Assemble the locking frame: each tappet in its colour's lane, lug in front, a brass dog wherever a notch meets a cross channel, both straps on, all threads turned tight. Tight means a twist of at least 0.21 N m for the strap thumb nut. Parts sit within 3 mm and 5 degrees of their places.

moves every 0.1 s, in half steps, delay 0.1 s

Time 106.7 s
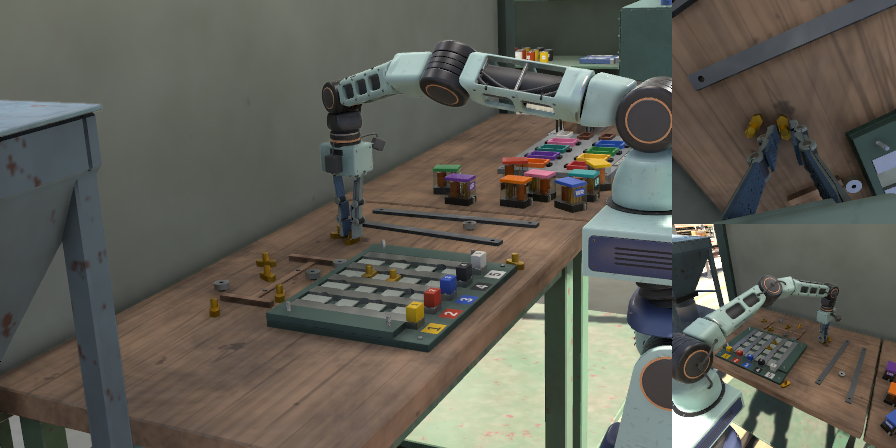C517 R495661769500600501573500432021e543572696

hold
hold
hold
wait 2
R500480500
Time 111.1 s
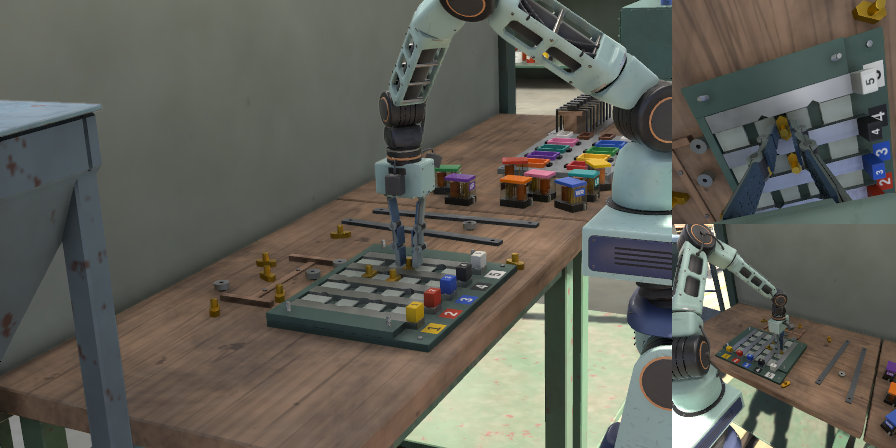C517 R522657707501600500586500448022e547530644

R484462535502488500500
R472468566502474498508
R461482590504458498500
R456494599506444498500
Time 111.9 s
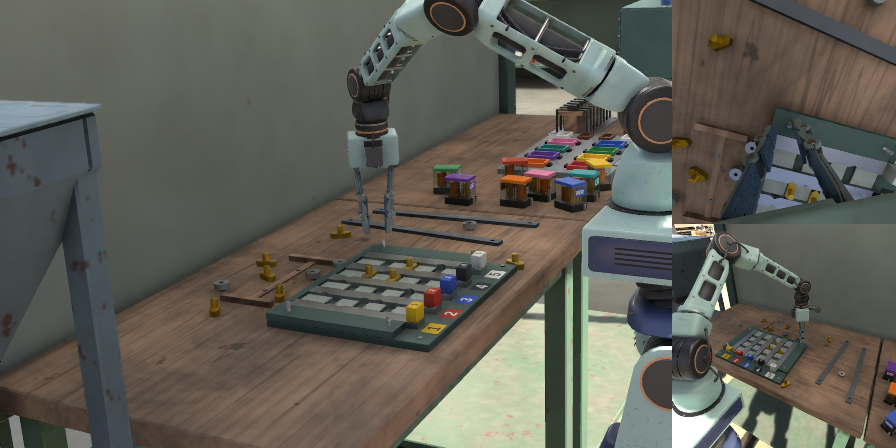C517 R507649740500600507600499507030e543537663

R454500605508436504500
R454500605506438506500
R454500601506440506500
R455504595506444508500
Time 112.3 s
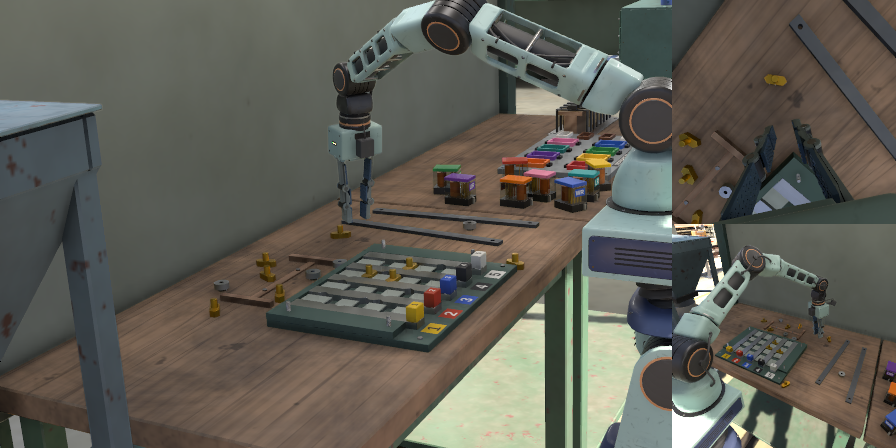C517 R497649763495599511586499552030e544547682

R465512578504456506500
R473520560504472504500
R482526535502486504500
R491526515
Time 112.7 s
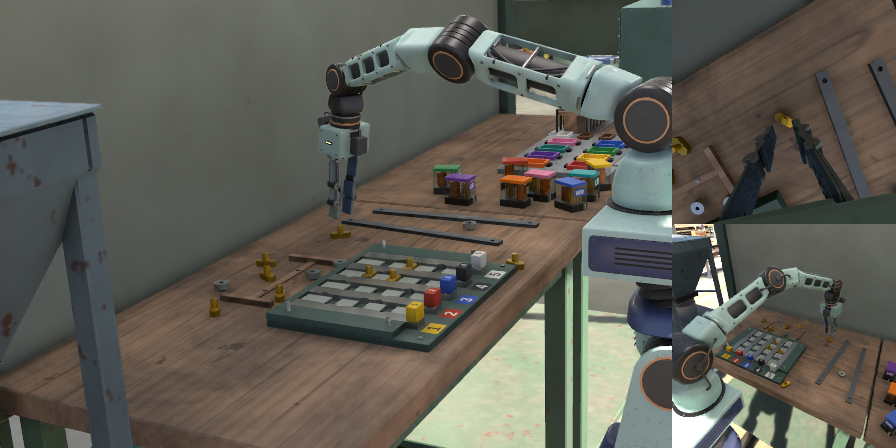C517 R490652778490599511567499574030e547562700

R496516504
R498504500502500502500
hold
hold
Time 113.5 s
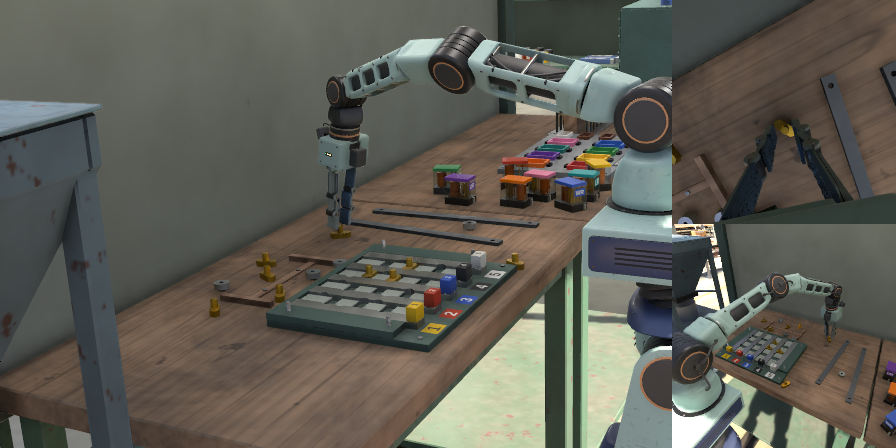C517 R489659779489599511566499575023e548567702

R500510500
hold
hold
R500500500500500500479
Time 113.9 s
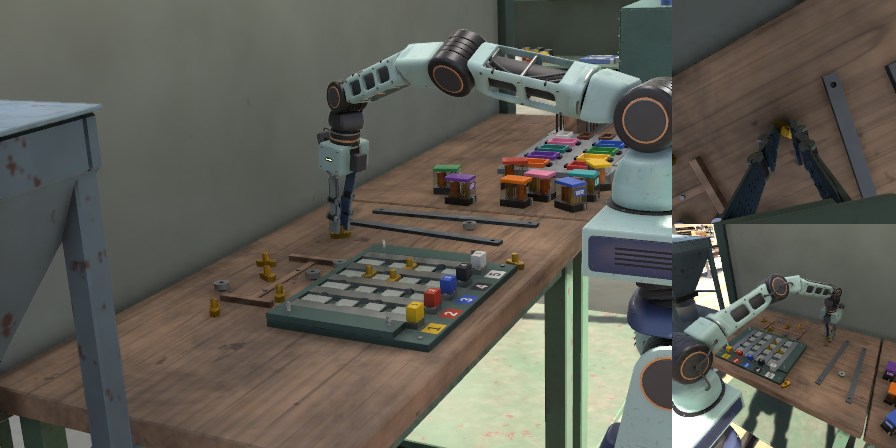C517 R489660779489599511566499575021e547569702

hold
hold
hold
hold
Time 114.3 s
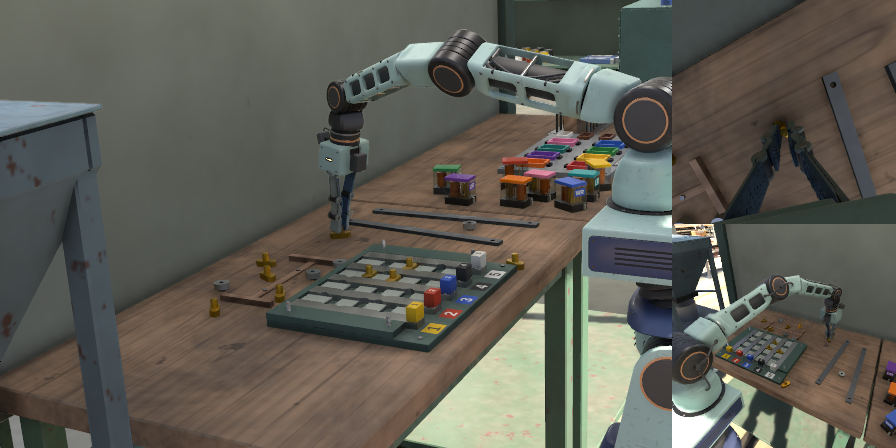C517 R489660779489599511566499575012e547569702

hold
R500480500
R500462494
R502448466500494500500
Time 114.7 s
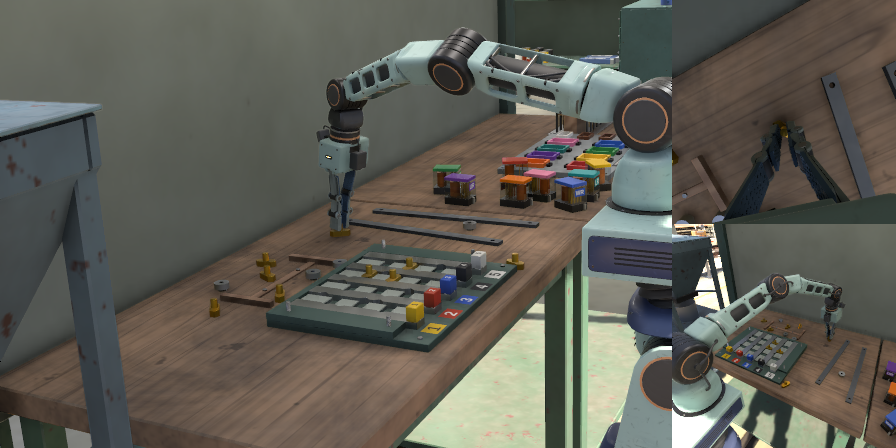C517 R489658779488599511566499575012e548568702

R504452434500486498500e484420439
R502466406500476496500
R504488390500466494500
R503498382500462494500
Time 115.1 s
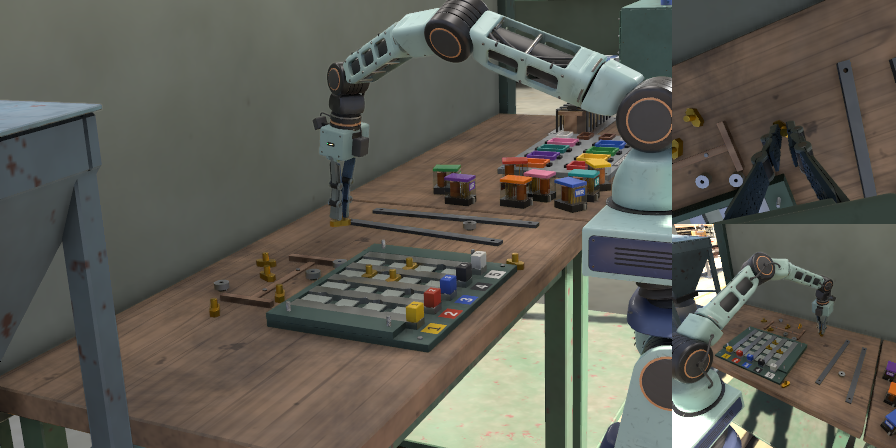C517 R490649763488599510555498583012e546552690

R505500382500462494500
R505500382502462494500
R505500383502462494500
R505498382500462494500e510458437
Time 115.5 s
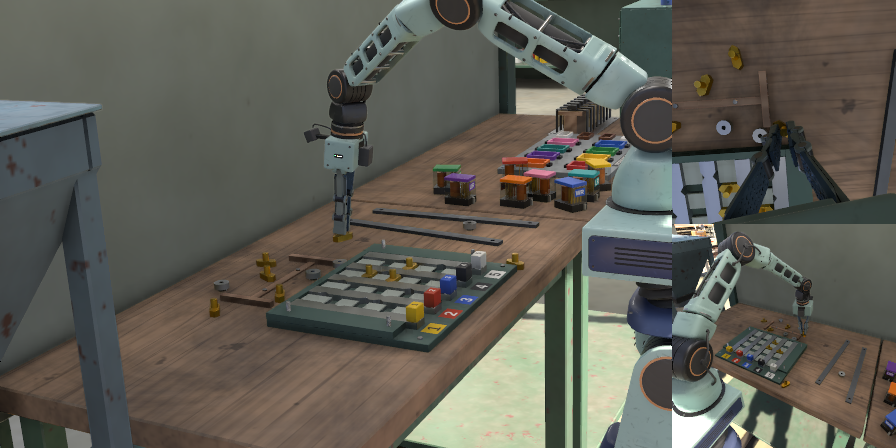C517 R491649737489599508529495596012e547537675

R505500382500460496500
R503500384502462496500
R505500383502462496500
R503500388502464496500
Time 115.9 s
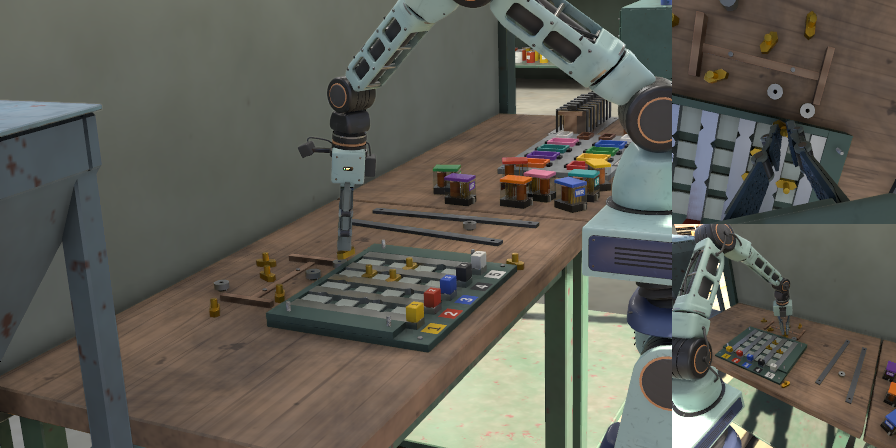C517 R492649711490599507499493600012e550527661

R504500394502466496500
R505502408502474498500
R504504426502482498500
R501510452e500500472
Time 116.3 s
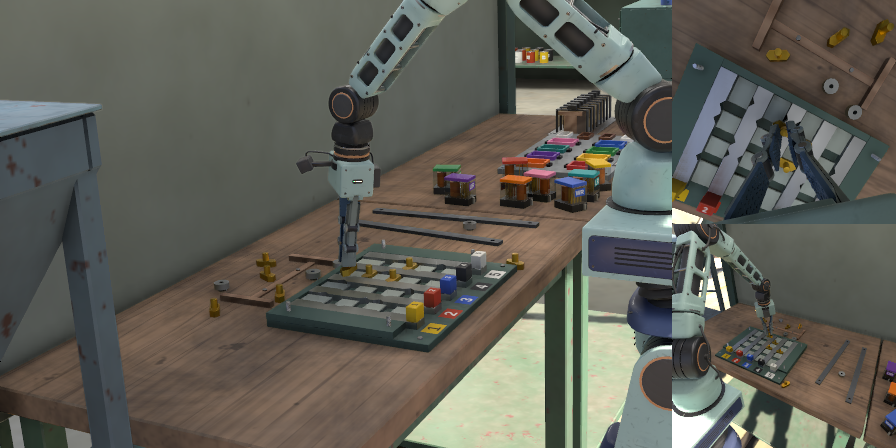C517 R493650689490599507476491597012e555521651

R500514472e495504482
R499510488498498500500e498504496
hold
hold
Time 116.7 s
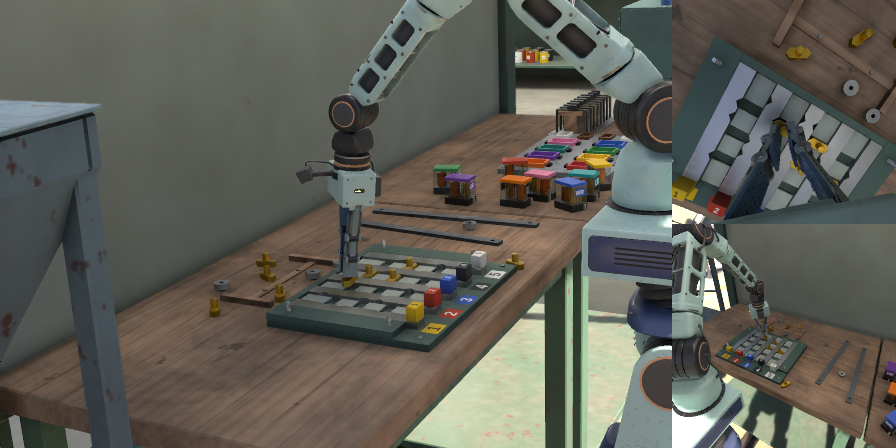C517 R493652683491599506473491596012e554522646

R500498500
R500500500
R498506500
R498514498
R498512496
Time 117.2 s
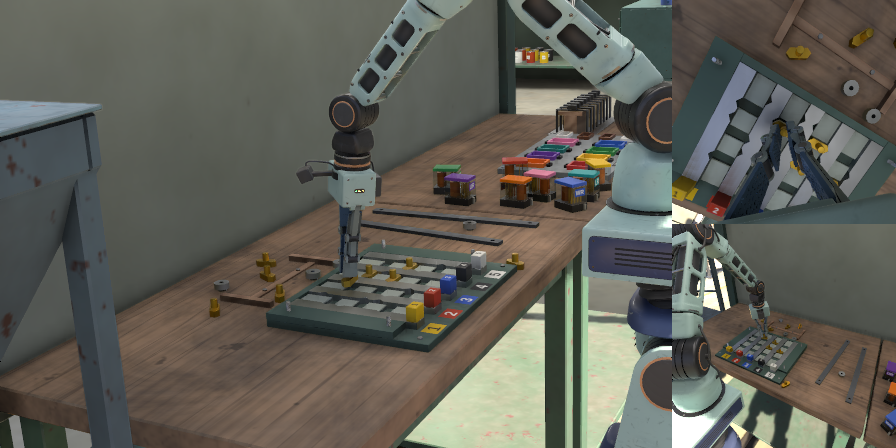C517 R493652683491599506473492596012e554522647

R498504496498500502500
R500504500488500507500
R502508504481500511500
R502512504486500509500
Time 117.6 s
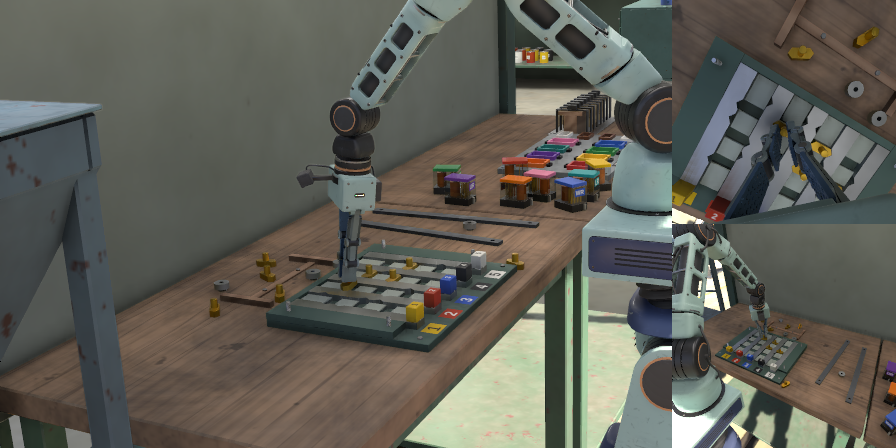C517 R492654683488599503473494596012e554522650

R500512502496500504510
R500508500
hold
hold
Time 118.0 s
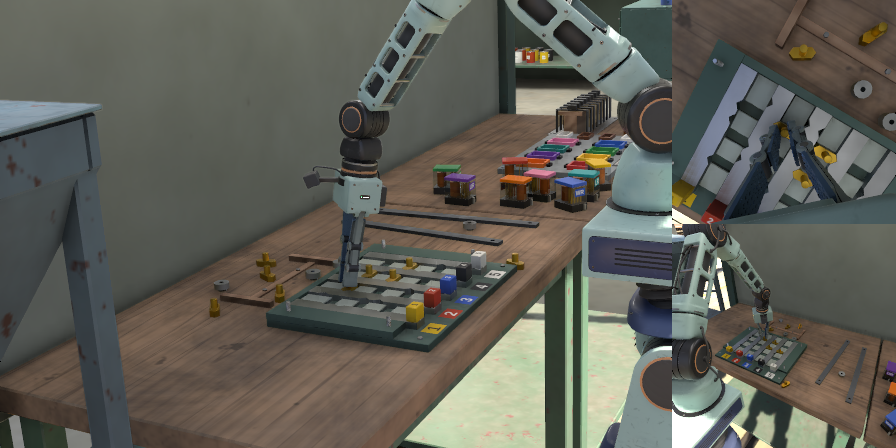C517 R493657683484599496473499596020e554522657

hold
hold
R498482502
R494466508
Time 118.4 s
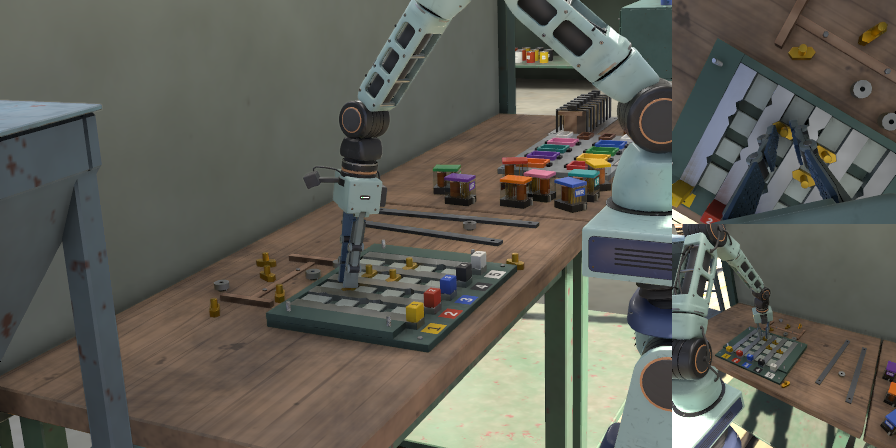C517 R493657684484599496473499596022e554522656

R476462533500504500500
R455468561500508502508
R441484580498514504500
R433494590498518506500
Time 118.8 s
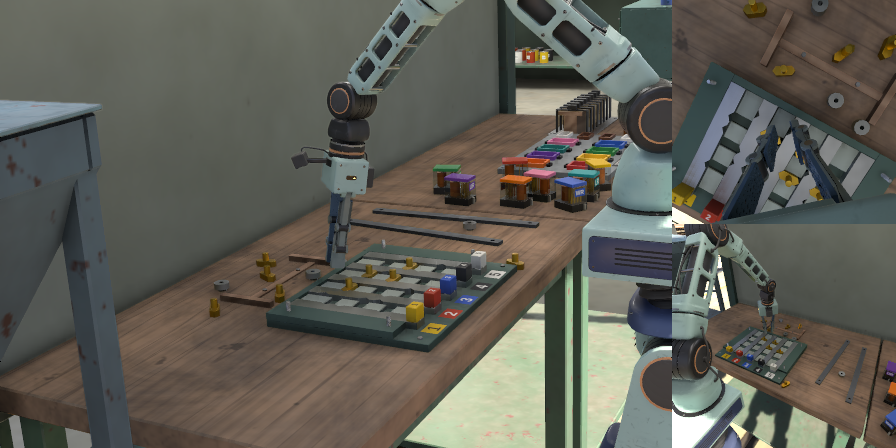C517 R486649693483599497478499597028e555522658

R429500594498520506500
R429500594500520508500e462558540
R431500594500520508500e464562540
R431500592500520508500e469568546
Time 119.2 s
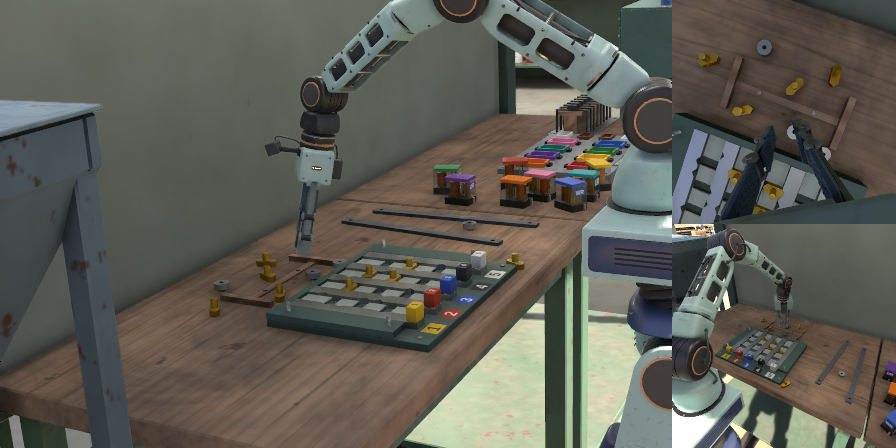C517 R470649713479598499492500600030e547534667

R433502590500520508500e473574550
R437504586500518508500e479580549
R446512573502514508500
R459522554502510506500
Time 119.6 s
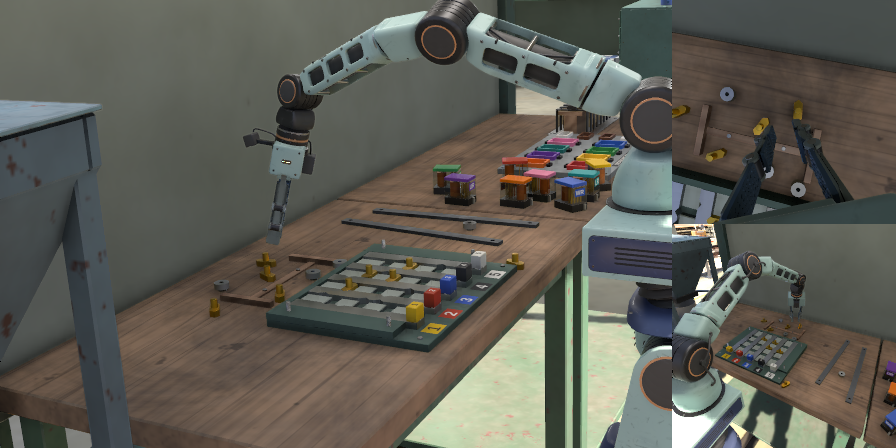C517 R456649733475597502506500600030e540551679

R476526531500506504500
R489526513
R496516504
hold
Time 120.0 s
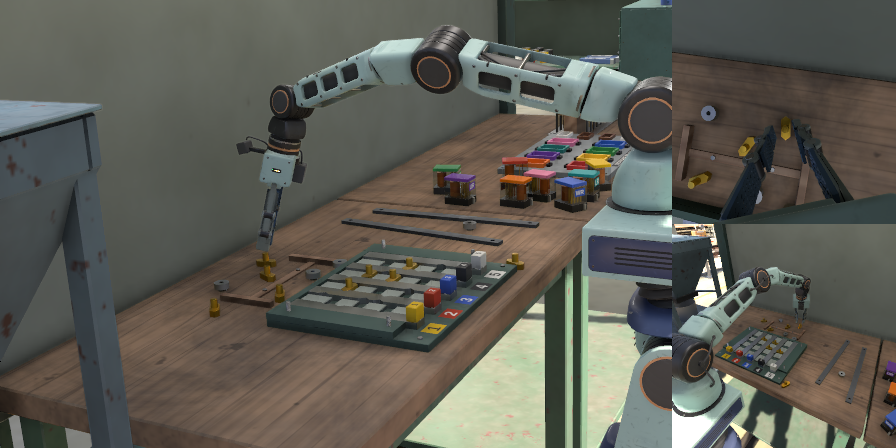C517 R452655739473596503510500600030e538564685

hold
R500512498
R500524498500502500491
R500526500
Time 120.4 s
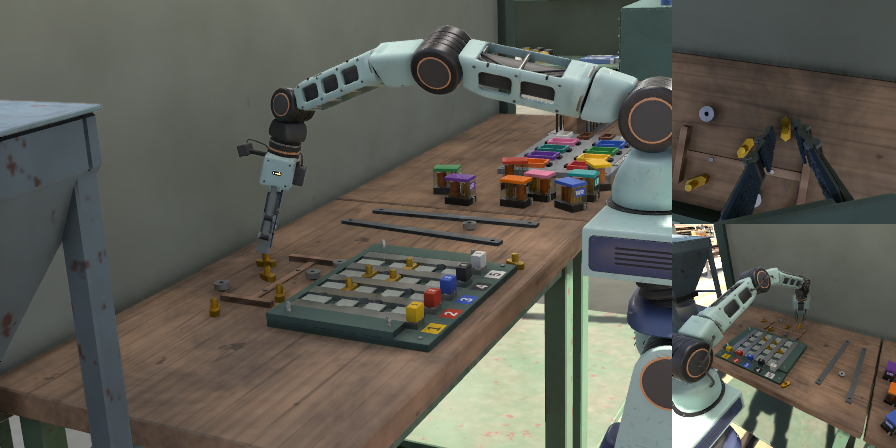C517 R452658739473596503511500599028e538565685

R498518500
R500510500
hold
R500500500
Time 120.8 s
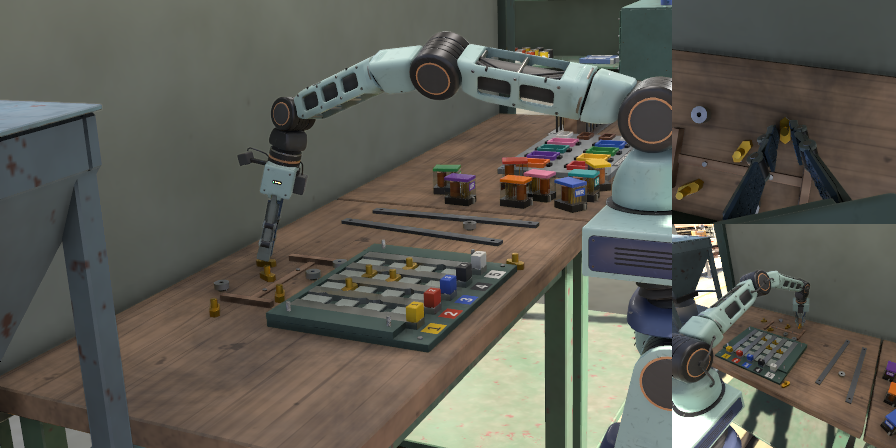C517 R452660739473596503511500599021e538567686

R500498500502500500479
R500500500
hold
hold
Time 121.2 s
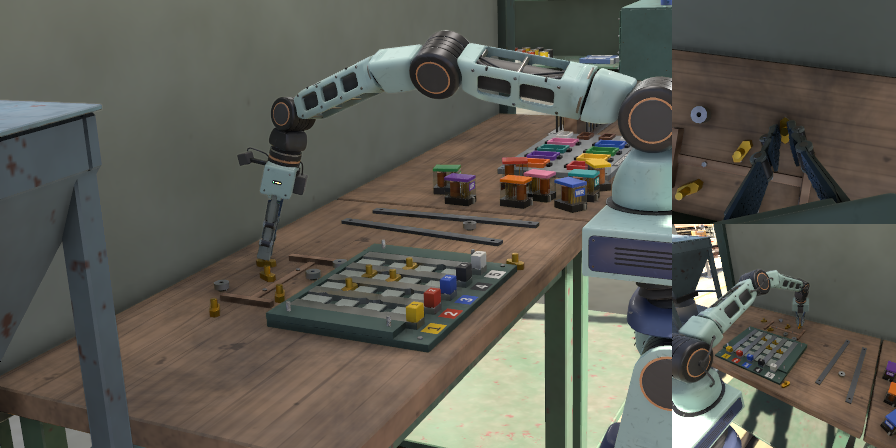C517 R452660739473596504511499599013e538566685

hold
hold
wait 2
R500482500
R502462498500498500500
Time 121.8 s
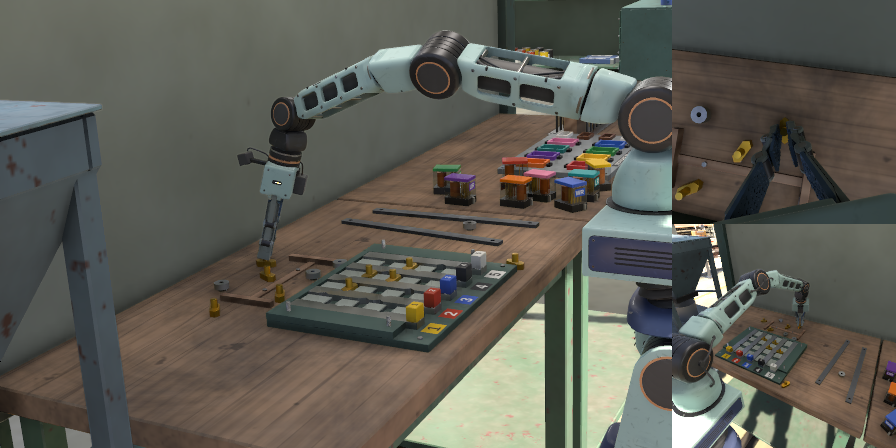C517 R452660739473596504511499599012e538566685

R509440483500492502500
R522432465500484502500
R538448438500468502500
R553474415500452502500
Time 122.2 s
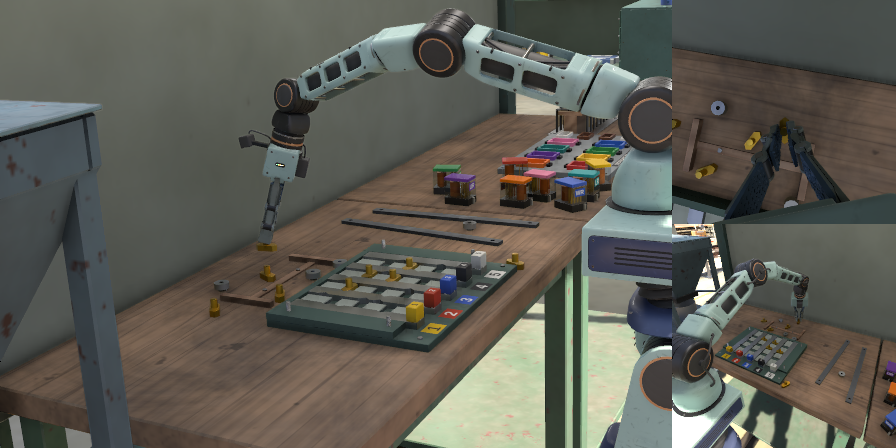C517 R454649735471596503505499600012e540554682

R558492402500446502500e539416474
R560496400498444502500e539430480
R560500400498442502500
R560500402498442502500
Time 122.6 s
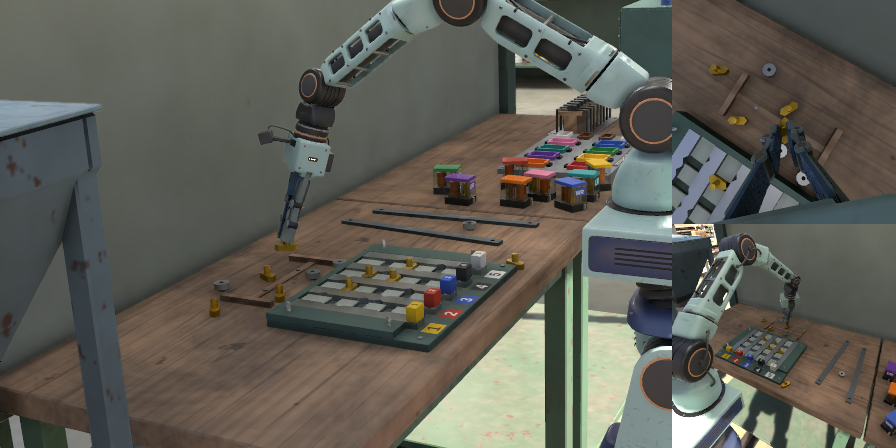C517 R466645715470595492466498594012e549534676

R560500402498444502500
R560500402496444502500
R561500404496442502500
R561502404496442502500
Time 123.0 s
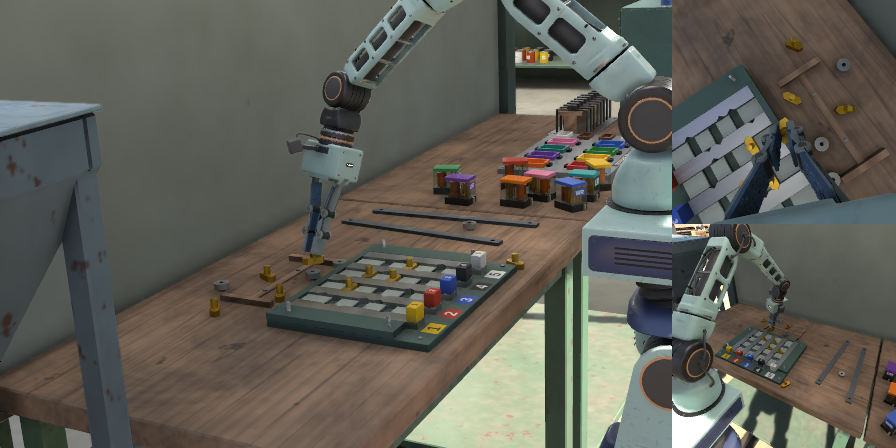C517 R480645693474594479430497571012e558524675

R561502406496446500500
R555504413496450500500
R544514429496462500500e503494490
R533524448496476500500
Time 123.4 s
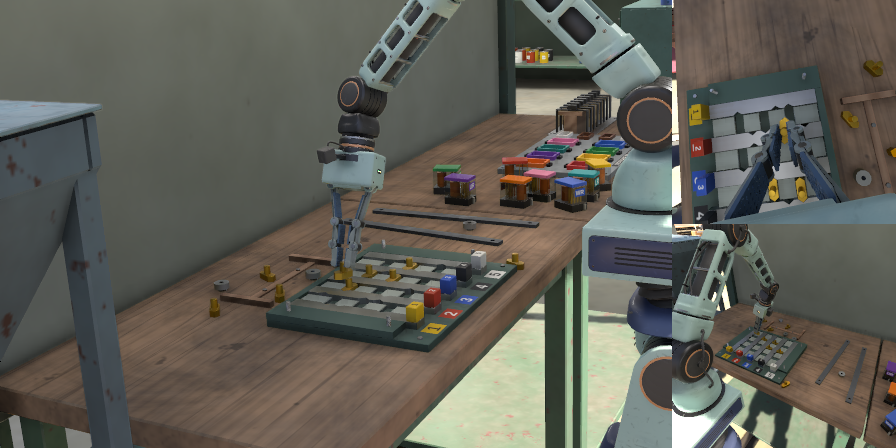C517 R493646672484593468407496537012e563519674

R518528469498488500500
R507526488
R502516496
hold
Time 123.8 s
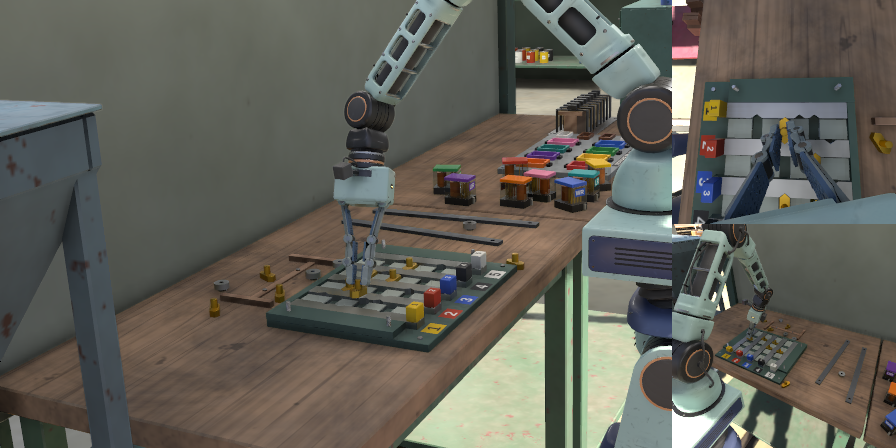C517 R497651664487593465404497526012e562520673

R500498500500500500500
hold
hold
hold
R500508502
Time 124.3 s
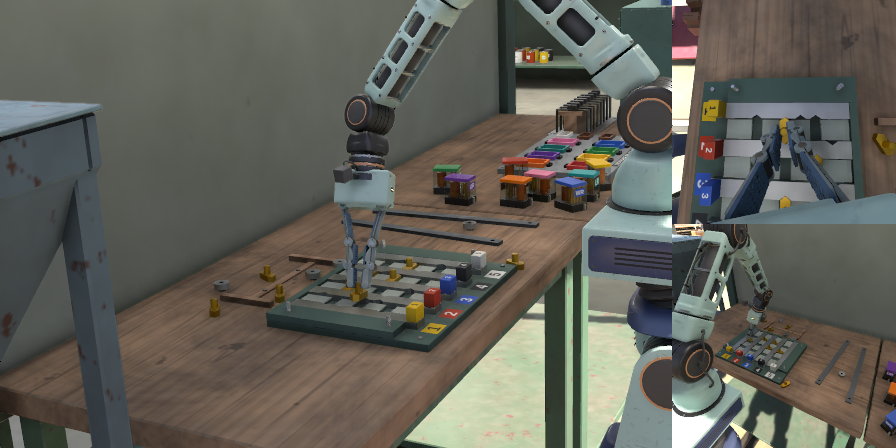C517 R497652664487593465404497526012e561520674

R500516502500498500500
R500512502
R502504504502500498500
R502504500512500493500
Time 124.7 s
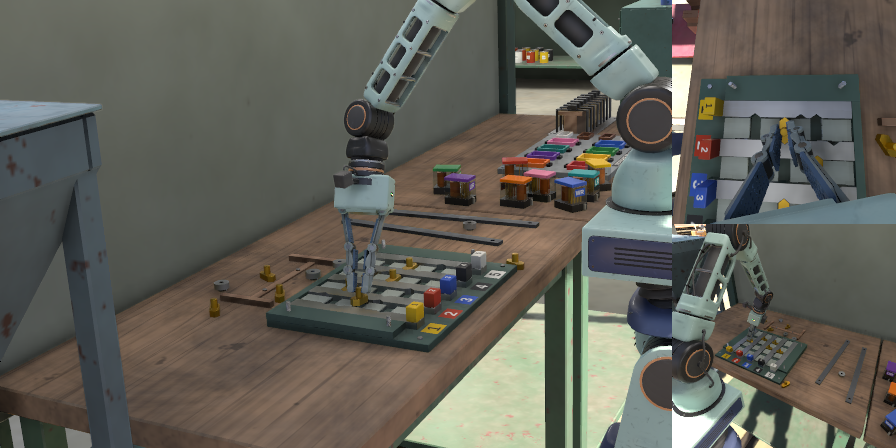C517 R497654665488593465403497525012e560522675

R498508494519500491500
R498514494516500493500
R498514498506500498510
R500508500
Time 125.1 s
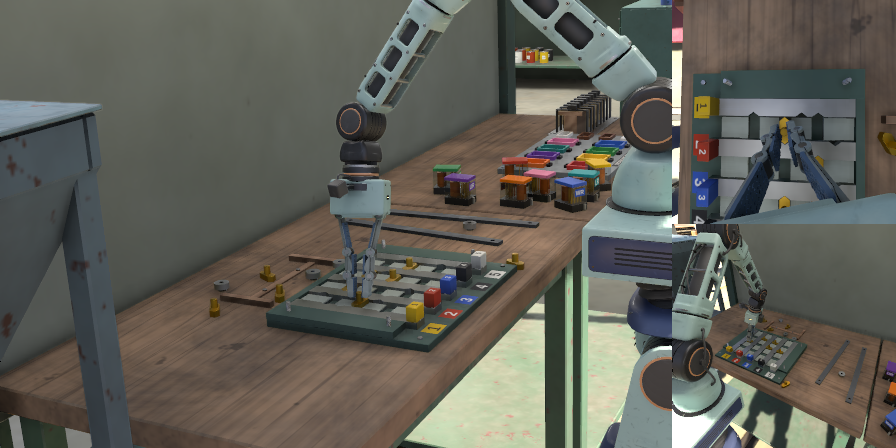C517 R497656664493596475403499525012e557522667

R500502500498500500500
R500500498
hold
hold
R498482502
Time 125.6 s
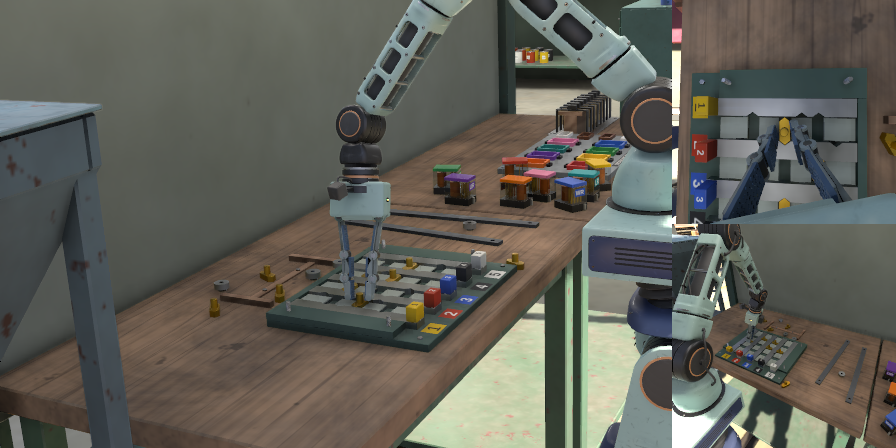C517 R497657664493596474403500525022e557522668

R490464507502500500500
R463460526508500498500
R436470544512500495508
R415486559516500495500
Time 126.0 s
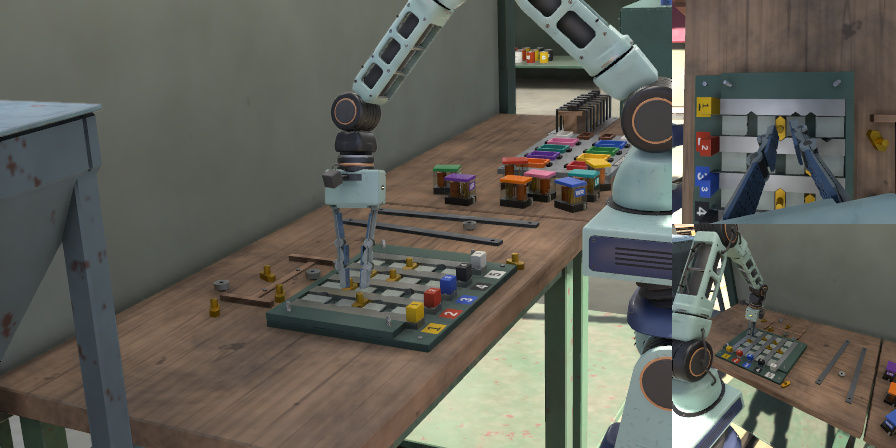C517 R494651666493597476403499525022e558521666

R406496568520502495500e443558481
R404500570522502495500
R410504563522500497500
R425516554518500497500
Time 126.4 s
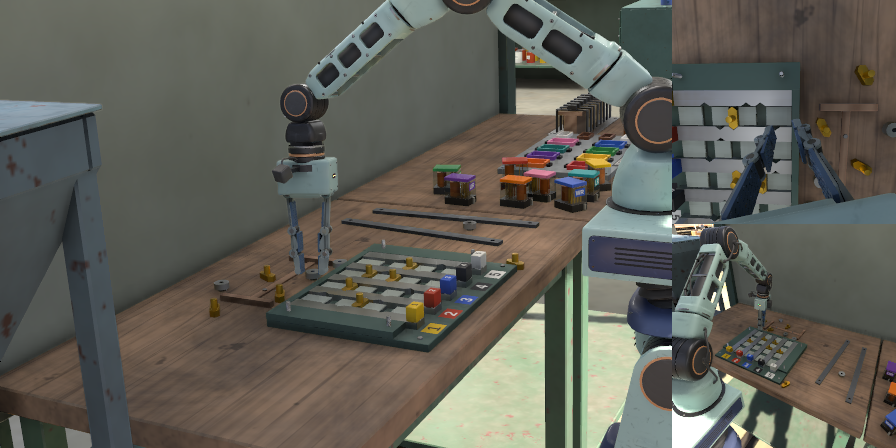C517 R474649681498599490403501526030e546533663

R442526541514500499500
R465532524510500501500
R484528509
R496516502
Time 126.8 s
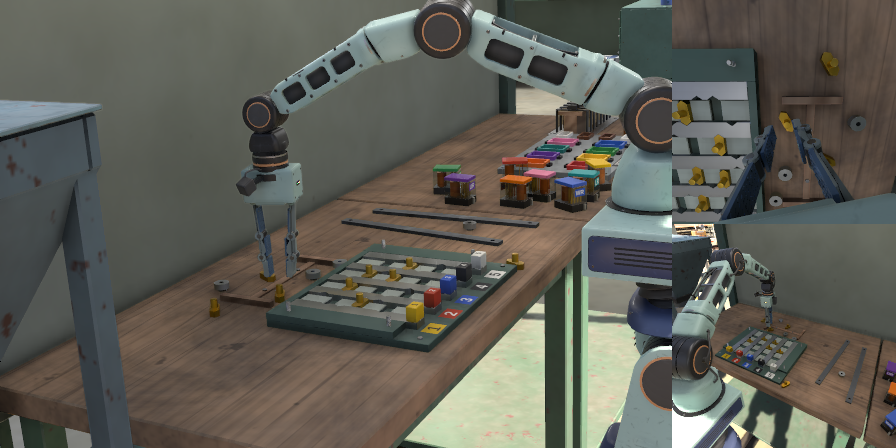C517 R461654690500600500403500525030e537549664

hold
hold
R500498500500500500500
R500500500
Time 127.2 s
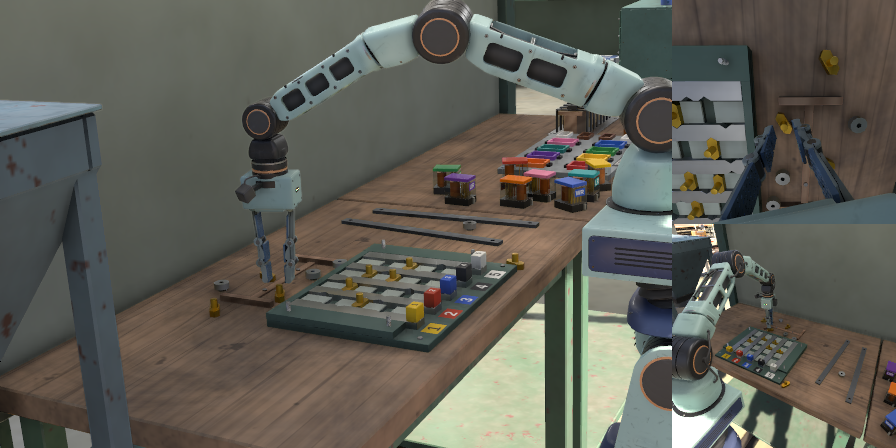C517 R460656690499600501403499525030e537549664

hold
R500502500
R500512500
R500524500500500500491
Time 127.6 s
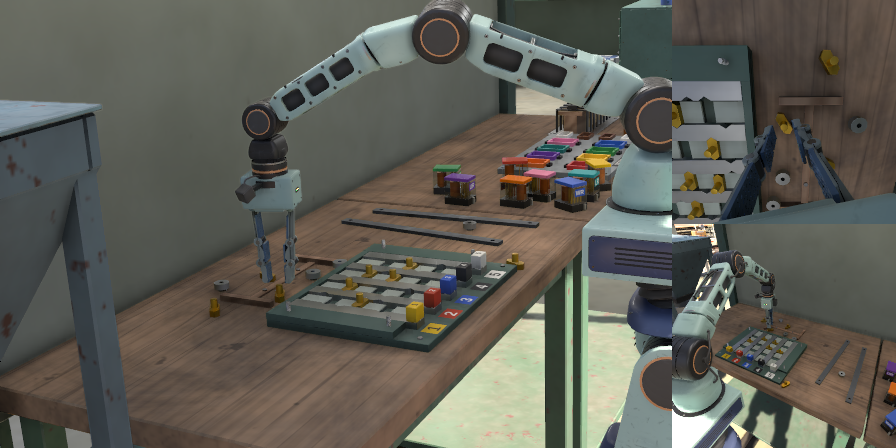C517 R460656690500600501403499525030e537550664

R500526500
R500520500
R500510500
hold
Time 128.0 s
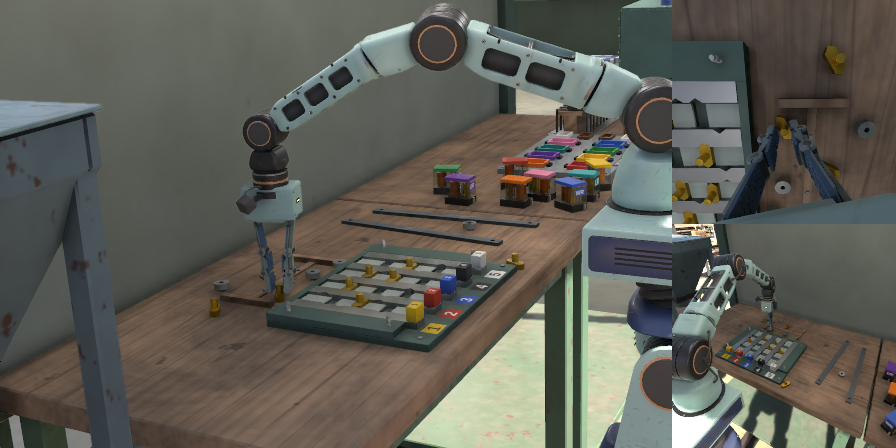C517 R461661690500600501403500525021e535552664

R500500500
R500500500500500500479
hold
hold
hold
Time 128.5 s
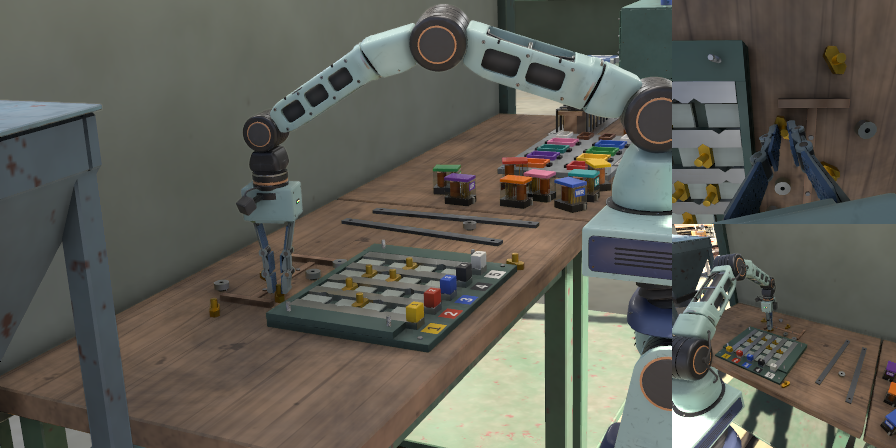C517 R460661690500600501403500525013e535552664

hold
hold
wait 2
R500480500
R506462496500504500500
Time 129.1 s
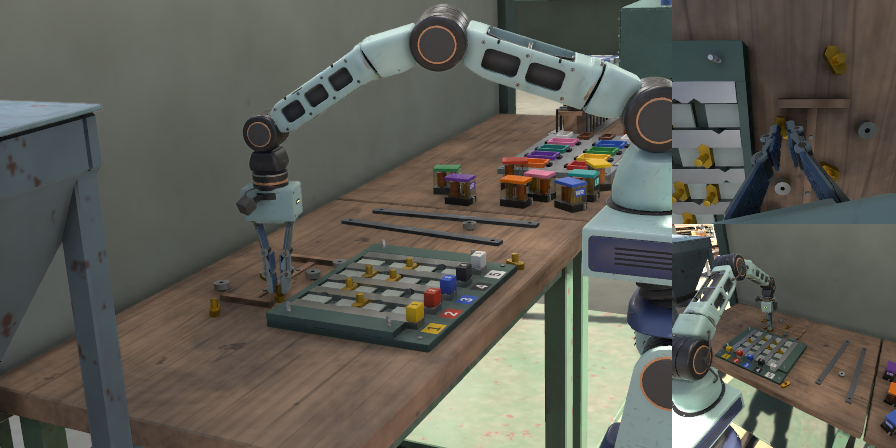C517 R460661690500600501403500525012e535552664

R527450474504518500500
R549452453508534500500e530424438
R568468434510544497500e533426420
R576488427510550495500
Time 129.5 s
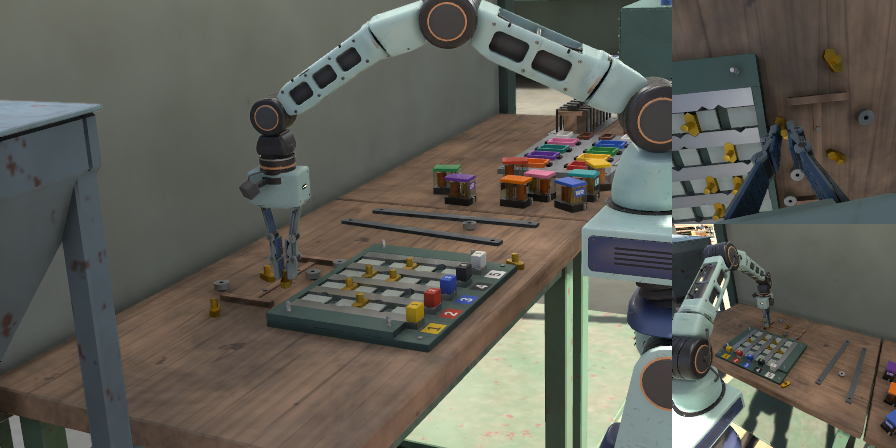C517 R466652685499600504408498538012e540541657

R568502436510546495500
R557506447508538496500
R540510464504524496500
R523512481502512496500
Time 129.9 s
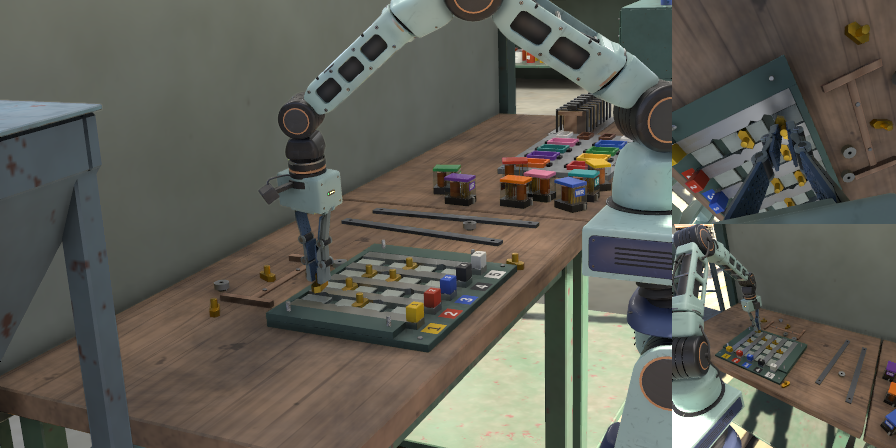C517 R481651671503599510425496567012e547530642

R510508491
hold
R500500498
hold
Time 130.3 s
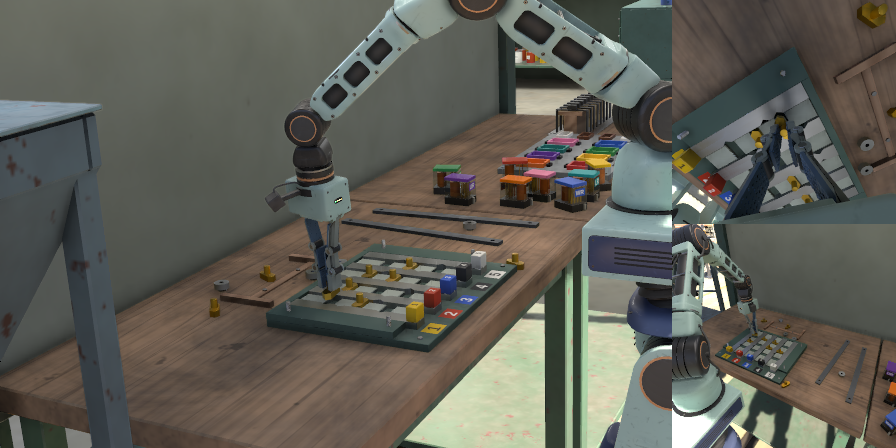C517 R484652668506599511429496570012e547530639

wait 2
R498508500
R498514500500498500500
R498512498498498500500
R500506498496500502500
